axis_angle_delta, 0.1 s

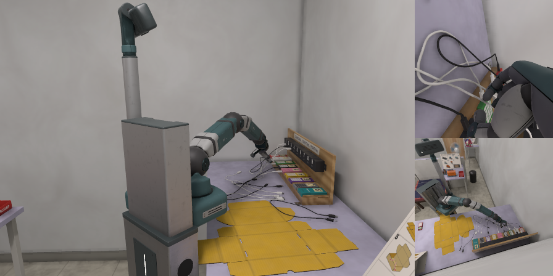R 850 202 80, 47 -35 -81, 60 80 0, 9, tips 17 30 106, 18 65 108, 7 43 74. Base. Camera -574 -739 580, 68 71 -20, 72 -70 -3

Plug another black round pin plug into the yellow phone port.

position: -0.5 0.1 0.2; rotation: -0.28 -0.33 0.90 0.3; gripper: 1.5; thumb: -0.1 -0.5 0.0; index: -0.1 0.5 -0.1; middle: 0.0 0.0 0.0
base: 0.0 0.0 0.0
